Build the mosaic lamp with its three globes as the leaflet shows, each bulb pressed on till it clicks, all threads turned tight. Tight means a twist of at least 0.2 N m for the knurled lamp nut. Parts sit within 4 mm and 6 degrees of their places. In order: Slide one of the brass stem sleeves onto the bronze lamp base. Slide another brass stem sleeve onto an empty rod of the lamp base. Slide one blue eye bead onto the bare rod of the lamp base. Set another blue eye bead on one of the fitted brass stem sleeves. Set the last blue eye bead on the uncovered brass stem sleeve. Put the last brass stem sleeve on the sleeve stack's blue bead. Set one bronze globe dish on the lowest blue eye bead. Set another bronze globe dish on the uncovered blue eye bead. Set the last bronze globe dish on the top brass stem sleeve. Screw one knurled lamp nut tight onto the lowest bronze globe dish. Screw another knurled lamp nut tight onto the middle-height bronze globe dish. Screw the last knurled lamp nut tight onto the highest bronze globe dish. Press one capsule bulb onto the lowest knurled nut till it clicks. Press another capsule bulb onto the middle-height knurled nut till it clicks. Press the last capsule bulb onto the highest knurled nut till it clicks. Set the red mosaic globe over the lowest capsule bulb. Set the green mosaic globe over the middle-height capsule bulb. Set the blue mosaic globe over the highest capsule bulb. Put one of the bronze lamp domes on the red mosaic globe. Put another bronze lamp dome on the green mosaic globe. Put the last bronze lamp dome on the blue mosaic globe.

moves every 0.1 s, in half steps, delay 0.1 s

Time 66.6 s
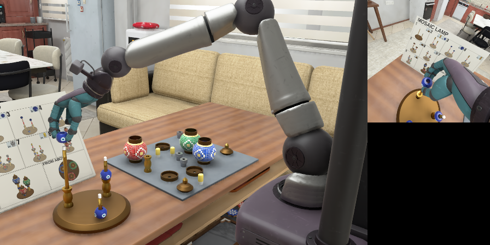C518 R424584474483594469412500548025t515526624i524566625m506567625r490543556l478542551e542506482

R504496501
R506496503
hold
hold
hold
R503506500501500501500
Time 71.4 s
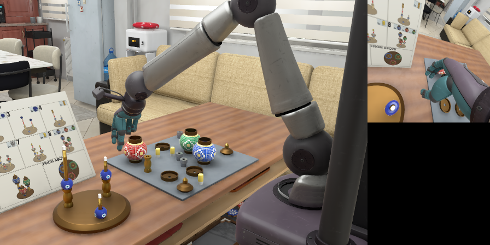C518 R453604513487599496470499595038t515520624i523573625m506574626r490540566l479540559e538501465

R555532570501548487500
R558536575500546486500
R564542581500544486500
R564548581498540487500
R552546564500530492500
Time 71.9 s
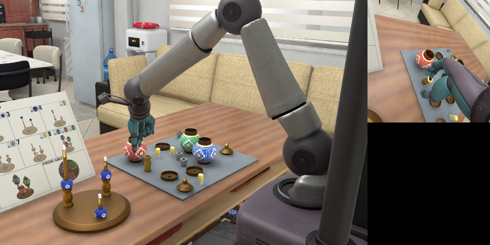C518 R464612528496600500504500600038t515520624i523573625m506574626r490540566l479540559e531506469

R535542542
R520526522500508497500
R510514510
hold
hold
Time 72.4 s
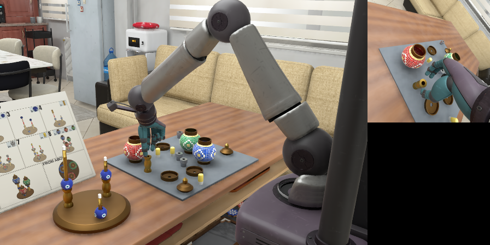C518 R471619537500600500517500599038t515520624i523573625m506574626r490540566l479540559e527510473

hold
hold
R501512499501500501500
R501526499
R501542499e480520512
R501550499t500505500i500495500m500494500
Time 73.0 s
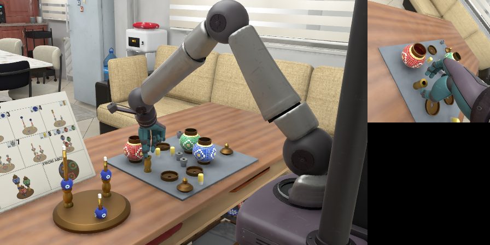C518 R471621537500600500517500598038t515520624i523573625m506574626r490540566l479540559e526511473

R501548499
R501538499t500505500i500495500m500494500
R503524500t500504500i500495500m500494500
Rt500504500i500495500m500494500
Rt500504500i500495500m500494500
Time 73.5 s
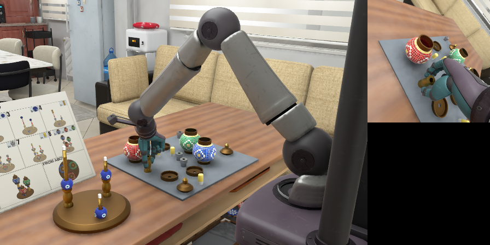C518 R471630537500600500517500598026t515526624i523567626m506566626r490540566l479540559e521515475

Rt500504500i500495500m500497500
Rt500501500i500499500m500498499
Rt500505498i500497499m500496498r500500499
R501492499t501510497i499496498m500494497r500500497l500500497
R500480497t501512497i499495498
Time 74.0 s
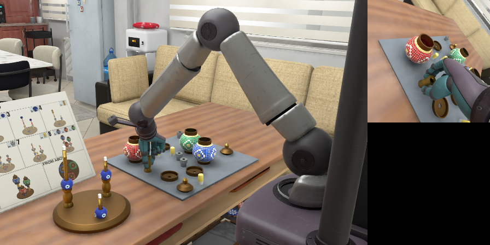C518 R471631537500600500517500598020t515528624i524563626m507563626r490540565l479540559e521516475

R490460485500496500500r500500497
R472438462500490500500i499494499m499494498r500500497l501500498
R454424436500480500500l501501498
R441420418500468500500t500511497r500500497l501501498
R438424412500460500500r500500497l500500498
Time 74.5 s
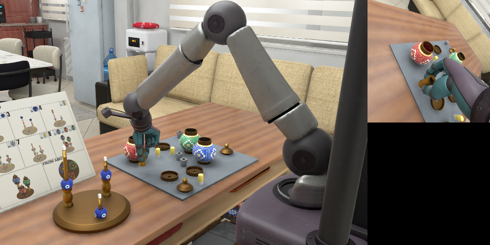C518 R466621530500600500510500599019t516529624i523563626m506562625r490540561l479540555e524511471

R438428412499454501500e535468472
R442434416500452500500r500501498l500500498e535472478
R443436420500452500500
R446440423500452500500
R446440426499452501500r499501499l500501499
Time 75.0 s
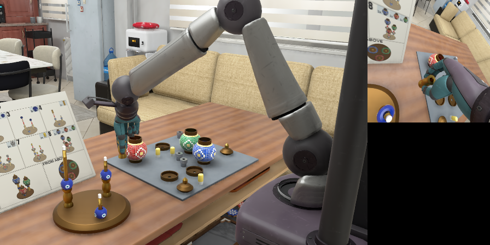C518 R453607513500600500478500598018t515529624i523563626m506562625r491541558l479540552e531505465

R449442426499450501500
R449442429500450503500
R448440427501452501500r500501499l500501499
R446438426500452500500
R443436420500452500500
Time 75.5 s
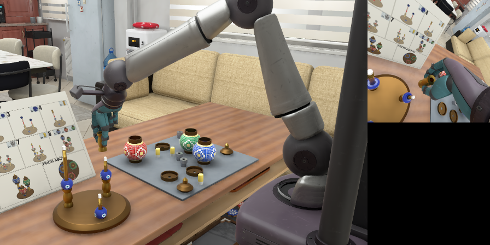C518 R442595497500600501446499584018t515529624i523563626m506562625r490542556l478542551e537501463

R442434416499452501500
R438432412499454501500
R436432408499458501500e489506509
R443448420500466500500e480510509
R459474441500478500500
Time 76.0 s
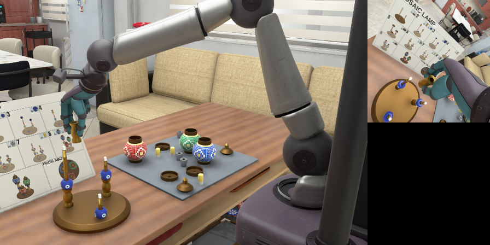C518 R429582479500600500421500562018t515529624i523563626m506562625r490542556l478542551e537501463

R477494464
hold
hold
hold
hold
R503500503497500503500
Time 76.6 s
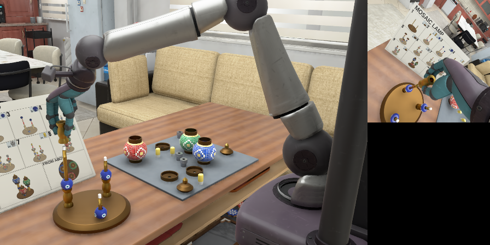C518 R424580473500600500417500556018t515529624i523563626m506562625r490542556l478542551e534503463

R503502503
R504502504497500506500
R503504503497500506500
R503508503
R503512503497500503500
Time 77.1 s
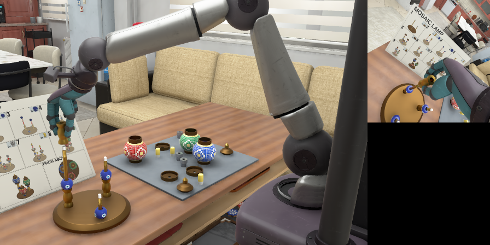C518 R424581474497600499417499556018t515529624i523563626m506562625r490542556l478542551e535502463

R504518501
R504526501
R503540500
R503552500
R501566499
